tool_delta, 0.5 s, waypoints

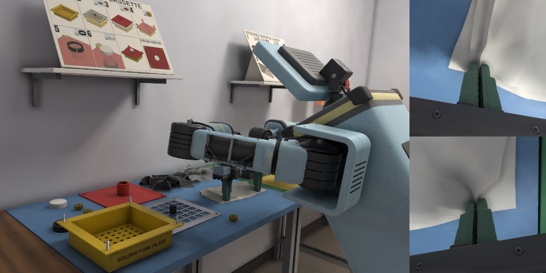R 225 395 1293, 1 100 1, 67 -1 74, 2. L 94 395 1170, 1 100 0, 66 -1 75, 2. Base. Camera 410, 1 15 99, 100 -4 0

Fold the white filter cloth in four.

R500508502500500500514 L500494501500500501514 B500500500
